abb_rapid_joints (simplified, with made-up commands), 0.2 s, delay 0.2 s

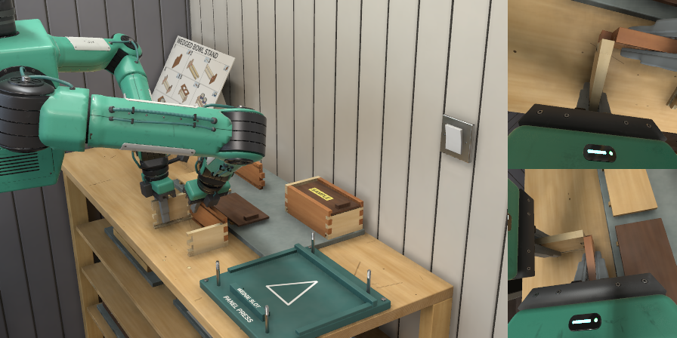R joints 80 9 -118 89 -79 25 -33, 489 147 49, -11 61 -79, 98 18 0, 12. L joints 77 41 -120 123 -128 66 106, 399 170 28, 9 1 -100, 18 -98 0, 11. Torso joints 772. Base. Camera 46 -1525 861, 31 87 -38, 94 -35 -2
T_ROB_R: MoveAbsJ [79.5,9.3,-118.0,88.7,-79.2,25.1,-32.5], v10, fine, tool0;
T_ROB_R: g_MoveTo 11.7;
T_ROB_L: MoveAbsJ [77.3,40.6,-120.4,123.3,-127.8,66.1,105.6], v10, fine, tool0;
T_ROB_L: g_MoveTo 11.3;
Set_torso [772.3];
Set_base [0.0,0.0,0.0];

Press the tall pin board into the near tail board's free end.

T_ROB_R: MoveAbsJ [79.6,9.2,-118.2,88.7,-79.4,25.0,-32.2], v10, fine, tool0;
T_ROB_R: g_MoveTo 0.1;
T_ROB_L: MoveAbsJ [77.6,40.8,-120.1,122.2,-126.9,65.6,104.2], v30, fine, tool0;
T_ROB_L: g_MoveTo 0.0;
Set_base [0.1,-0.1,0.0];
